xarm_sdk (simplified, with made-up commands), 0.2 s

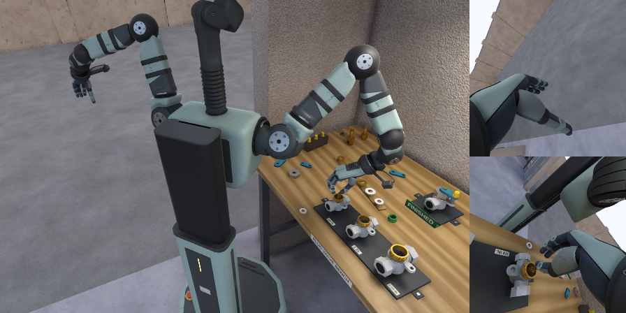R 149 -378 110, -1 21 -98, -32 93 20, 16, tips 13 25 105, 20 53 105, 5 54 105, -8 34 55. L 75 629 320, 0 3 -100, -31 -95 -3, 81, tips 13 10 103, 18 -89 104, 3 -89 105, -11 -90 102. Base. Camera -659 -465 810, 70 41 -58, 46 -89 -7
right.set_servo_cartesian([148.6, -378.3, 109.6, 168.5, 3.1, -161.8])
right.set_gripper_position(167)
right.move_thumb(12.9, 24.9, 104.6)
right.move_index(20.2, 52.9, 105.1)
right.move_middle(5.4, 53.7, 104.8)
right.move_ring(-8.4, 33.6, 55.4)
left.set_servo_cartesian([75.1, 628.6, 319.8, -178.5, 0.4, -18.1])
left.set_gripper_position(850)
left.move_thumb(12.6, 10.3, 103.3)
left.move_index(17.7, -89.0, 104.3)
left.move_middle(3.4, -89.5, 105.3)
left.move_ring(-10.6, -90.1, 102.1)
base.move(0.0, 0.0, 0.0)

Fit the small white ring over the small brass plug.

right.set_servo_cartesian([148.5, -377.6, 112.7, 168.5, 3.1, -161.7])
right.set_gripper_position(163)
right.move_thumb(13.0, 24.6, 104.6)
right.move_index(20.2, 53.1, 105.1)
right.move_middle(5.3, 53.9, 104.9)
right.move_ring(-8.4, 33.7, 55.2)
left.set_servo_cartesian([74.7, 629.3, 319.4, -178.6, 0.4, -18.1])
base.move(0.0, 0.1, 0.0)
